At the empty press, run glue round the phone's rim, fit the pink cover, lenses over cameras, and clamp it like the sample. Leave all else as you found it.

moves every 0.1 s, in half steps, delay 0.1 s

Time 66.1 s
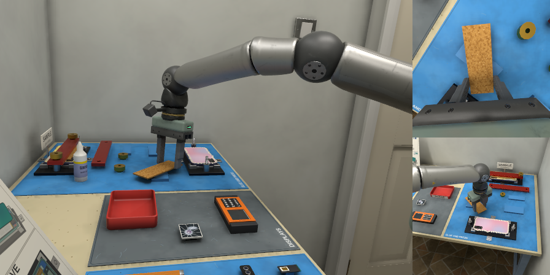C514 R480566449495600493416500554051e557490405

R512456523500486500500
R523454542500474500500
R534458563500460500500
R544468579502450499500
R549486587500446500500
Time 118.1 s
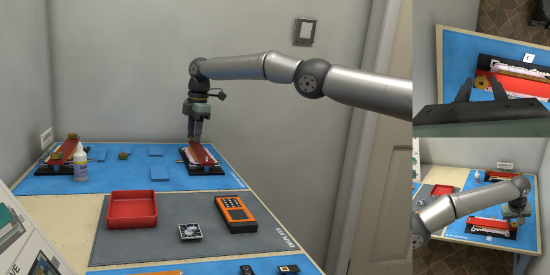C514 R494561498495600503565505424041e569503441

R500498500507386496500
R498500501506386495500
R500502500504386496500
R499500498505384497500
R500498500505394497485
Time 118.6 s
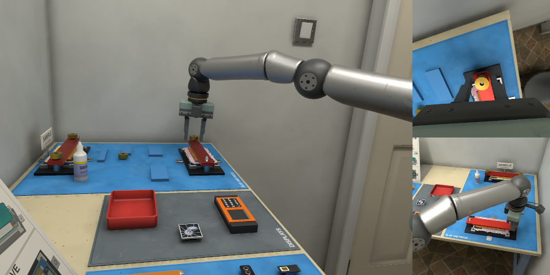C514 R494561498495600503599504513041e570502442

R498498501504434498500
hold
hold
R500500500500500500500
hold
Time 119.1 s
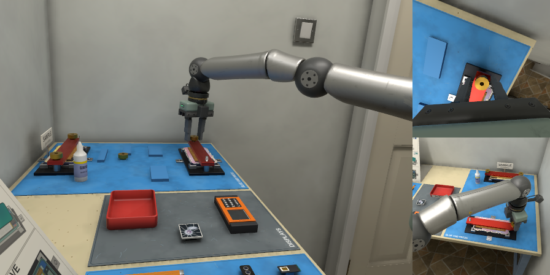C514 R494561498495600503580502561032e570501442

R499500498
hold
R499500498500500500495
hold
hold
R499500498496550502500
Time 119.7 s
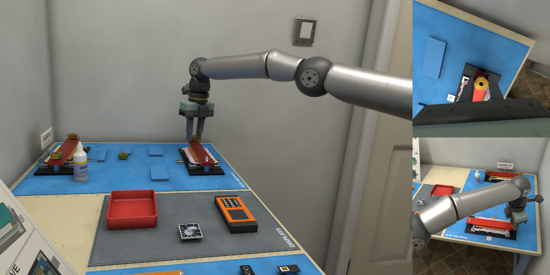C514 R495561498495600504579502561029e570501442

R499500498495598503500
R499500498494612505500
R499500498494614505500
R497500499494616505500e495506491
R497500499494614505500
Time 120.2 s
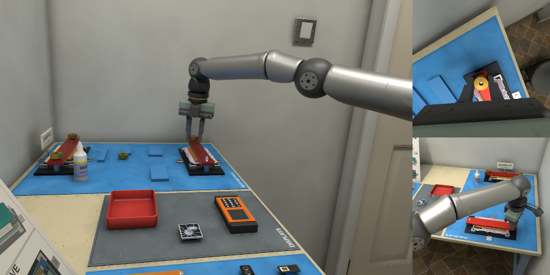C514 R495561498496600504596505473029e570502441

R497500499495614507500
R498500501495614507500
R498500501496614504500
R498500501496616504500
R498500501496614504500
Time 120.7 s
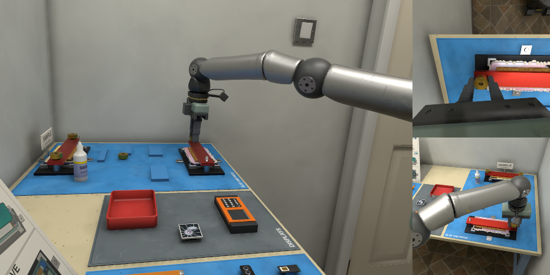C514 R495561498495600504519504402029e569502440

R498500501494614505500
R498500501494616505500
R498500501494614505500
R500500500494614505500
R499500498494616505500
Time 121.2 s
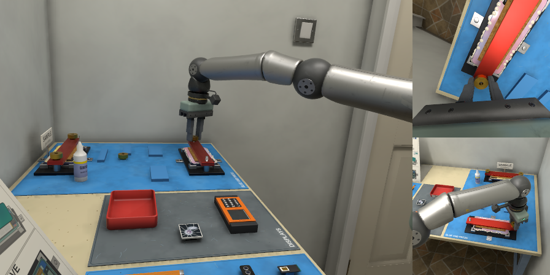C514 R495561498496600504415498448029e568502439

R499502498494616505500
R497502499492614506500
R497502499493614508500
R497502499495614507500
R497502499494614505500
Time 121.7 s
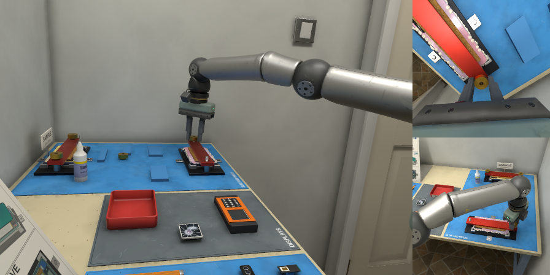C514 R495561498496600504415494553029e568502439

R497500499494614505500
R497500499494614505500
R497500499496614506500
R497500499496616504500
R497500499496600504511
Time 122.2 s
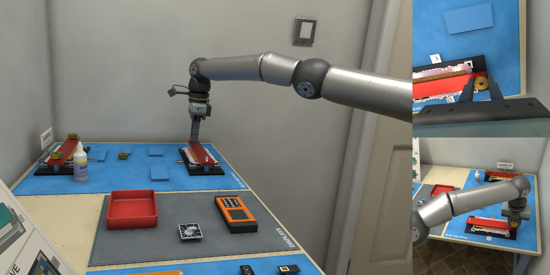C514 R495561498496600503510497599029e567503439

R498500501499516503500
R498500501504428498500
R500502504506392495500
R501502502506386495500
R500500500505386497500
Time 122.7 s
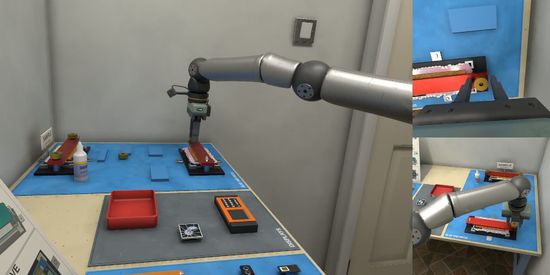C514 R494561498495600504459495591040e568504439

R500498500505386497500
R500498500506386495500
R502500499506386495500
R500502500504384496500
R499500498504384496500
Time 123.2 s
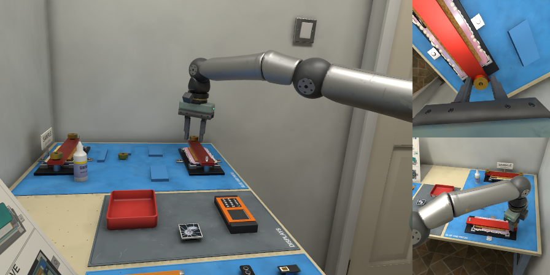C514 R494561498495600504401494515040e568502439

R501502502506386495500e499500494
R500498500507386496500
R500500500504386496500
R500500500504386496500
R500500500506386495500
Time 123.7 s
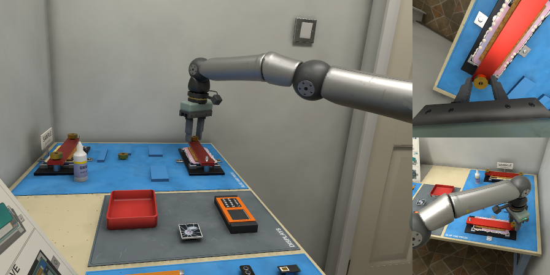C514 R494562498495600503452500412040e568503440

R499498498507384496500
R501502502504384496500
R502500499504386496500
R500502500507386496500
R499496498507386496500
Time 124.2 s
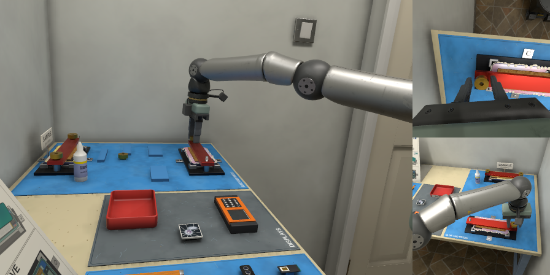C514 R494561498495600504557506418040e569501440

R500500500506386495500
R501502502504386496500
R500500500504386496500
R500500500507384496500
R500500500505386497500
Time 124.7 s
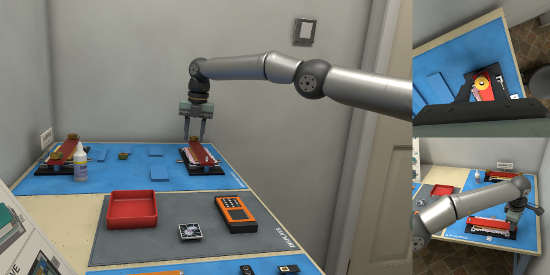C514 R495562498495600504599504514040e569501441

R500498500504394496460
R499502503503434496500
R499500498502478499500
hold
hold
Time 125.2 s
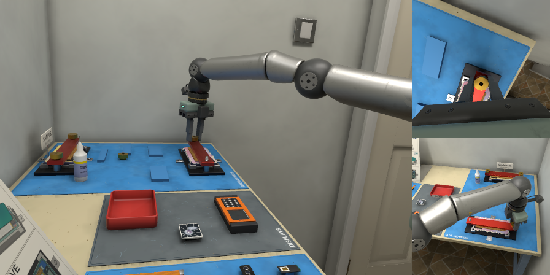C514 R495561498495600504579501561029e570502442

hold
R499500498496550502500
R499500498496598504500
R499500498494614505500
R497500499493614508500
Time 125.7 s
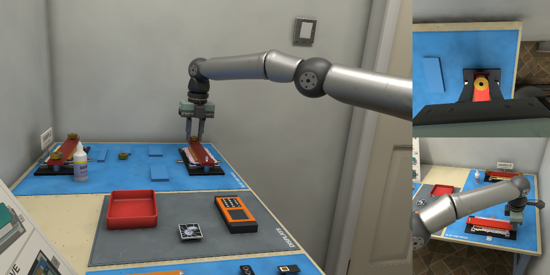C514 R495561498496600505600503507029e569502441

R497500499493616508500
R497500499493616508500
R497500499495614507500
R497500499495614507500
R497500499495616507500
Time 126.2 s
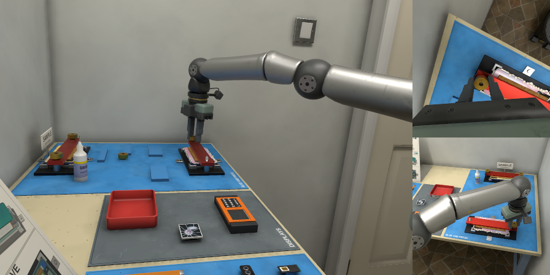C514 R495562498496600503551505414029e569502441

R496500500494616505500
R496500500496614504500
R496500500496614504500
R496500500495616507500
R496500502495616507500
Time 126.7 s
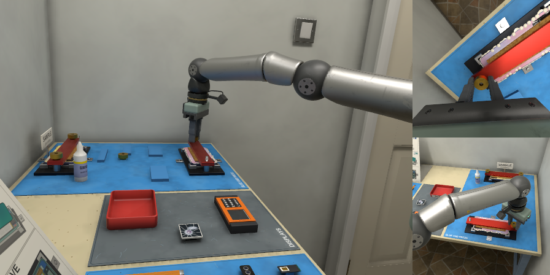C514 R495562498496600504445501417029e568502440

R496500502495614507500
R496500502495614507500
R496500502493614508500
R496500502493616508500
R496500502493616508500
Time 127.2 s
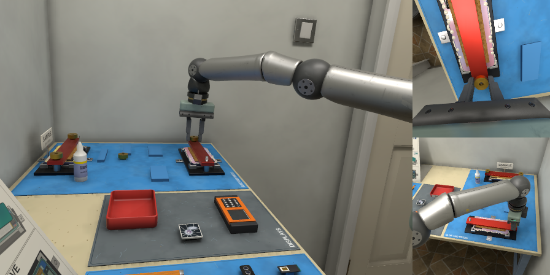C514 R495562498496600504400496500029e568503439

R498500501495616507500e495496491
R498500501495616507500
R498500501496614506500
R498500501496614506500
R498500501496616506500
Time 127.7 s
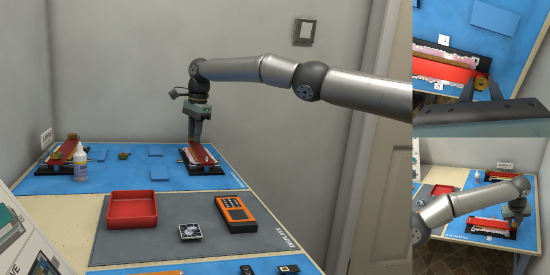C514 R495562498496600503466495594029e567503439

R498500501496616504500
R498500501496598504511
R498500501499516503500
R498500501504430498500
R498500501504394496500
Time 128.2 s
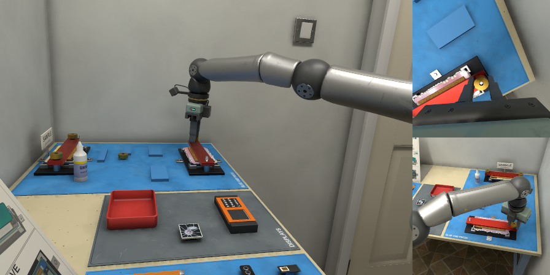C514 R495562498495600503503497600029e567503438

R498500501507386496500
R498500501507386496500
R498500501507386496500
R499500503507388496500
R500498500507388496500
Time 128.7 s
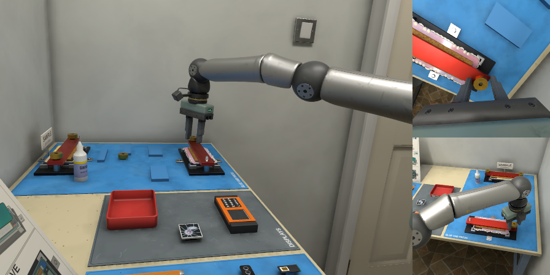C514 R494562498495600503413494549040e568503439

R500500500507386496500
R501500502506386495500
R500500500506386495500
R500502500504388496500
R502498499504388496500
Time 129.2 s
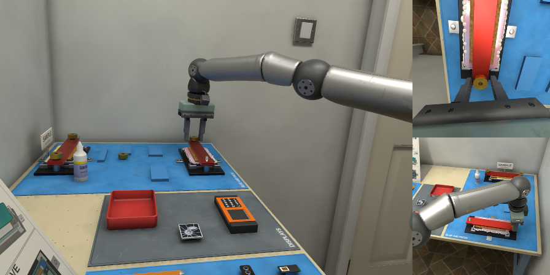C514 R494562498495600504417498445040e568503440

R502500499504386496500
R500500500505388497500
R500500500507388496500
R500500500506386495500
R500500500506386495500
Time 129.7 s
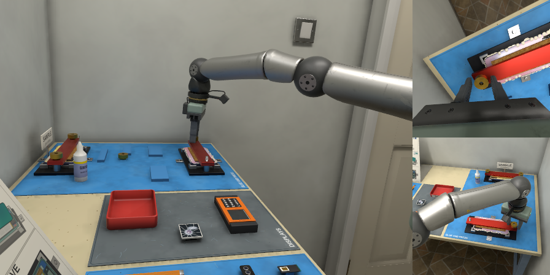C514 R494561498495600504511504401040e569502441

R501502502504388496500
R499498498505388497500
R500502500505386497500e496494496
R499498498505394497460
R498500501505436497500
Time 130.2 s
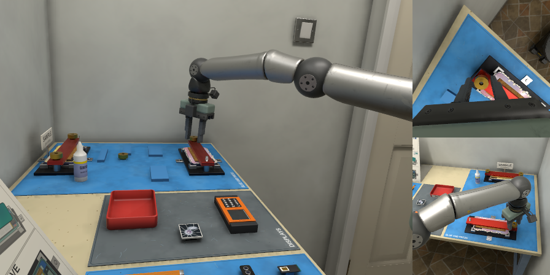C514 R495562498495600503588506453039e569502441

R499500503502478499500
hold
hold
hold
R499500503499546503500
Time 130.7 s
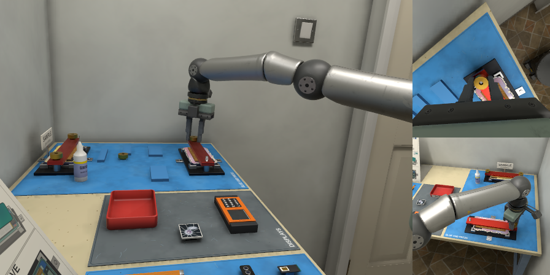C514 R495562498496600503596505471029e569503441

R499500503497592504500
R499500503496608506500
R499500503496608506500
R499500503496608506500
R498500501496608504500
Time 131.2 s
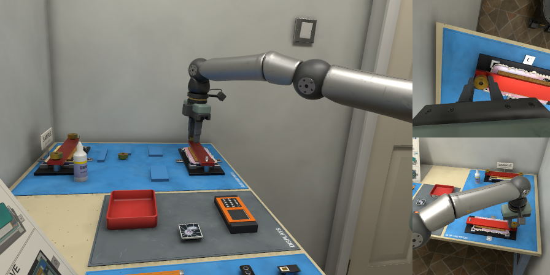C514 R494562498495600504531505405029e568502440

R500500500496608504500
R500500500496608504500
R500500500494606505500
R500500500494606505500
R500500500494608505500
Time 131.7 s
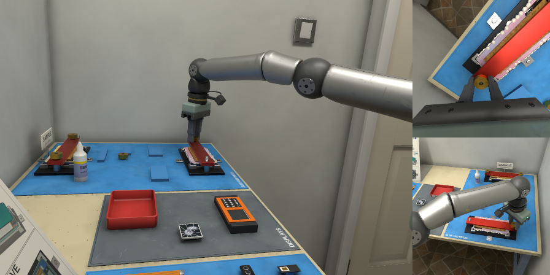C514 R495562498495600505435500424028e568502439

R499500498494606505500
R499500498492606506500
R499500498492606506500
R497500499493606508500
R497500499493608508500
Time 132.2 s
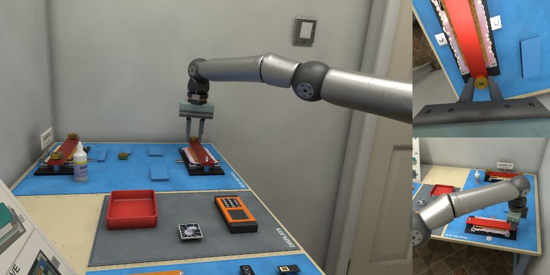C514 R495562498497600504401496517028e568504439

R497500499493608508500
R497500499495606507500
R497500499496606506500
R496500500496598506500
R496500500498560505500
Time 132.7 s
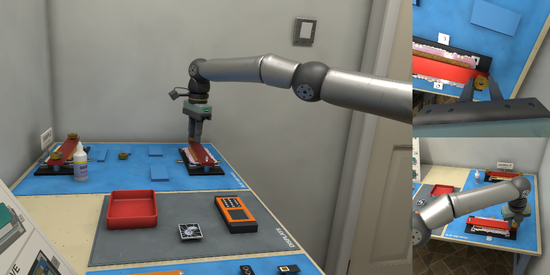C514 R495562498496600503461495592029e568504439

R496500500499522503500
hold
hold
R497500499501502502516
hold
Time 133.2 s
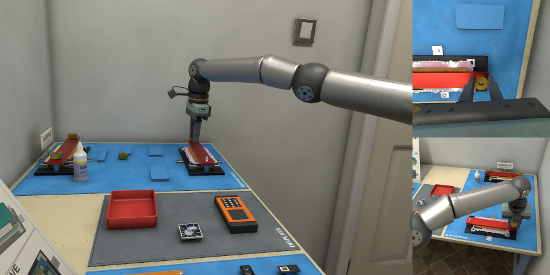C514 R495562498496600503470496595044e568504439

hold
R499500503
R499498503
R499486503
R496474497501502502500
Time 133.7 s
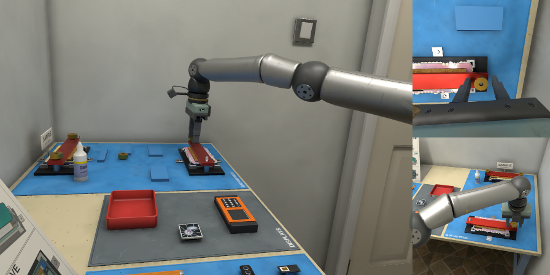C514 R494560498495600503470495595045e568505440

R480472488499502507500
R459474476498504514495
R433488464496508522500
R409498448494510532500
R398510444493512539500
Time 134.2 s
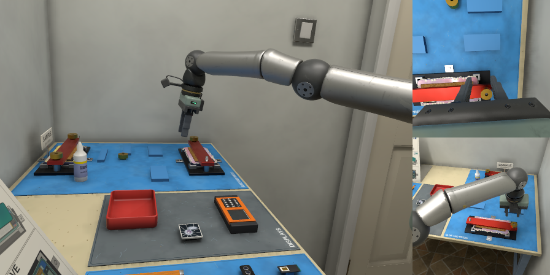C514 R483556491481598502476494597040e567503438

R396508440492514542500
R394510441490514543500e478494462
R395514443489514541500
R404516448490512538500
R416516453490508534500
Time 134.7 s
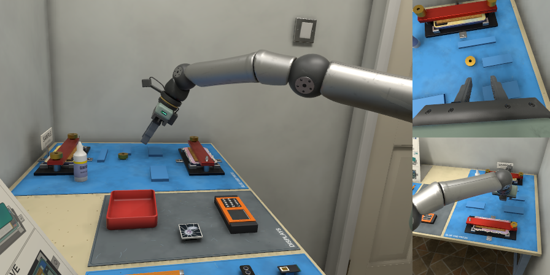C514 R454559475446584498491496599040e562500428

R438516466492506524500
R461514480496504513500
R482506491499502507500
hold
hold
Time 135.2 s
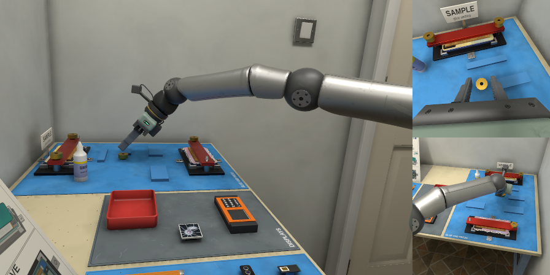C514 R442562468433574497495500600040e560508426

hold
R500512500
R500522500
R500530500
R500528500
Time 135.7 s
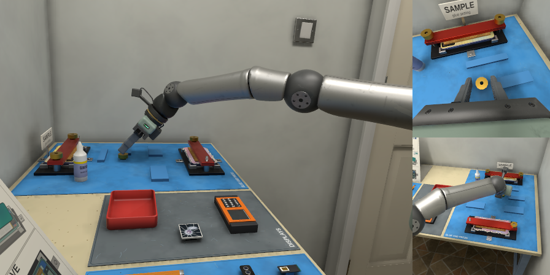C514 R442566468433574497495500600040e559510426

R500522500
R500514500
R500508500
hold
hold
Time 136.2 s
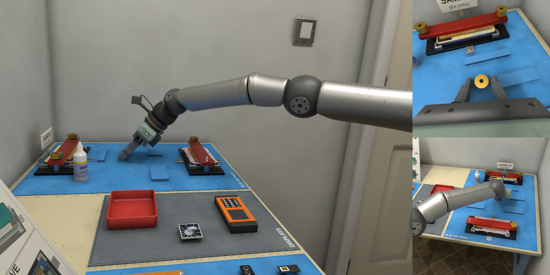C514 R442570468433574497495500600040e559513426

R500498500500500500485
hold
hold
hold
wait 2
R500488500
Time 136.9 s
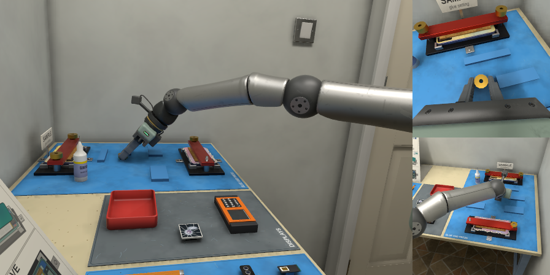C514 R442569468433574497495500600029e559512426

R503474501
R518464495
R535462489500502500500
R554462479500504500500
R571472476499504498500
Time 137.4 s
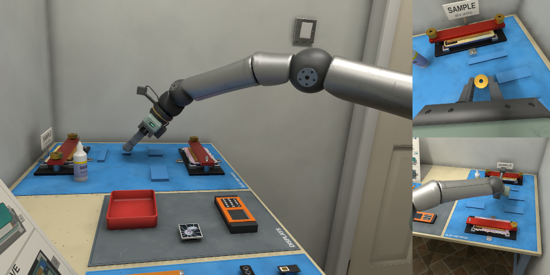C514 R449560466433574498497499600029e562490421

R583476474499506498500
R593480471499506498500
R601482469499506498500
R602486471499508498500e563410486
R601488469499508498500e564420490
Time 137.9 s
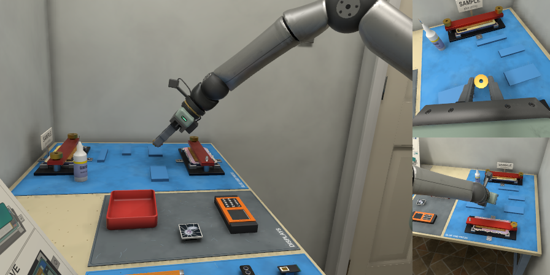C514 R472555459433574502502499600029e574465418

R601490469499508498500
R603494473499508498500
R603498473499506498500
R597502474499506498500
R586508479499506498500
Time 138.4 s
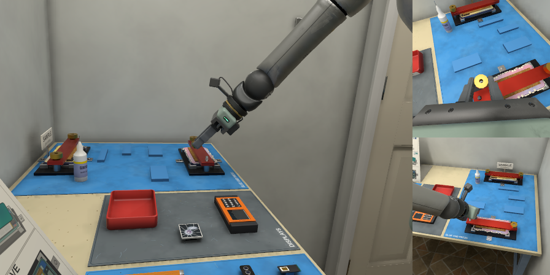C514 R503552450434574507510499600029e597443417

R565514483498504501500
R543516492498504501500
R521512498
R506506499
R500502500
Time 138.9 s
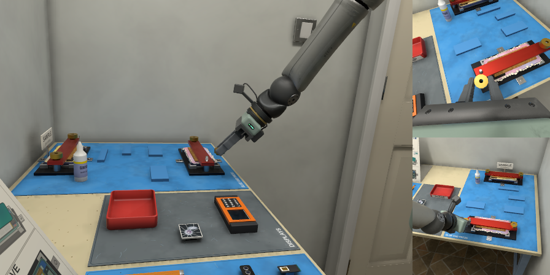C514 R513555447434574508512500599029e599440413

hold
hold
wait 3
R489500501
R477500503
R469500505
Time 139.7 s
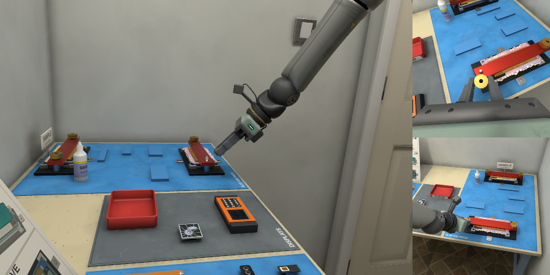C514 R512555447434574508513500599029e598441414

R468500503
R476502501
R483504502
R492506502
R498508501
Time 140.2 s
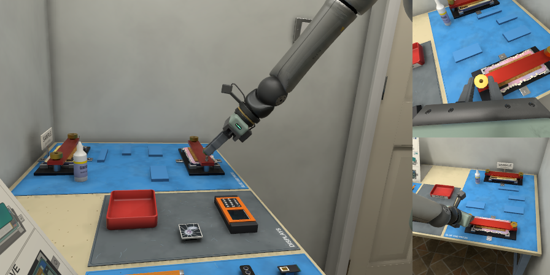C514 R505556448434574508513500599029e595443416

R500508500
R500508500
R500510500
R500510500
hold
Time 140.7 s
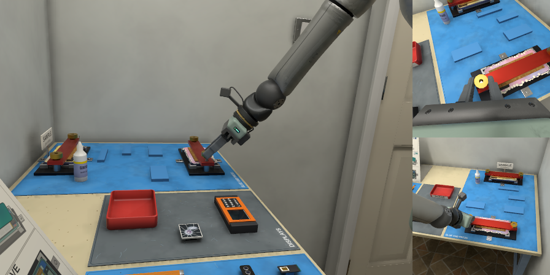C514 R505559448434575508513500599029e593445415

hold
R498502501500500500511
hold
hold
hold
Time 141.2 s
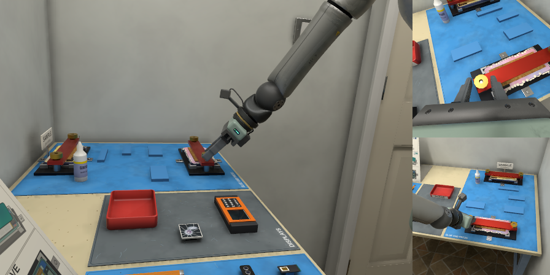C514 R505559448434575508513500599040e593445415

R502500499502496499500
R498500496511472499500
R497498495521446496500
R497500495526430494500
R498500492530420494500
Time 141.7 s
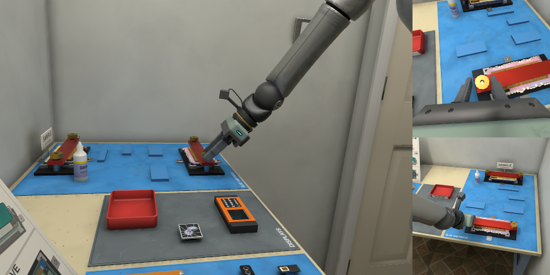C514 R504559447434576498484489598040e594446420

R501504493532416493500
R502504495532416493500
R503502496532416493500
R503502496531416491500
R503504496531416491500
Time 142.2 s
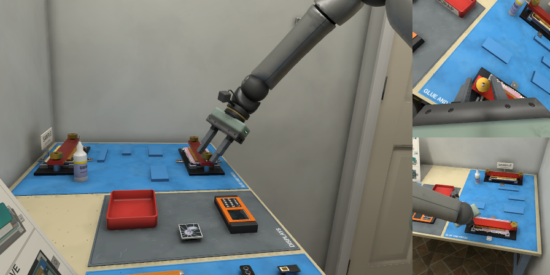C514 R504559446449583477424469557040e589450421

R504506500532416493500
R504506507532416493500
R502506508530416494500
R502504504530416494500
R500502504533416495500
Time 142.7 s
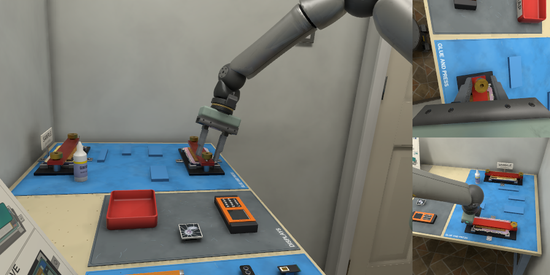C514 R506560446481595474410473465040e581457419

R500502504533416495500
R500500504530418494500
R499500507528426493500
R499500507524438495486
R499500503514464497500
